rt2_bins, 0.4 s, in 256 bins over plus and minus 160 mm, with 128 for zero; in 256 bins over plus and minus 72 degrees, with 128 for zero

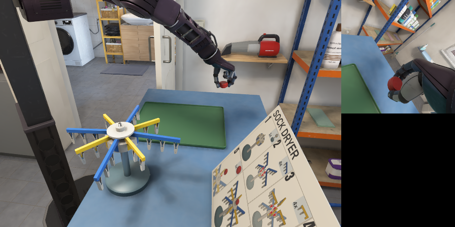R 510 -473 197, 2 -7 -100, 90 -42 5, 27, tips 13 18 105, 20 59 106, 5 58 105, -8 36 47, -18 35 43. Base. Camera -134 -1006 556, 51 69 -52, 80 -60 -1

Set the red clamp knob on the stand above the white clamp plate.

0 62 73 130 124 126 116 217 128 128 128 128 128 128 128 128 128 128 128 128 128 128 128 128 128 128
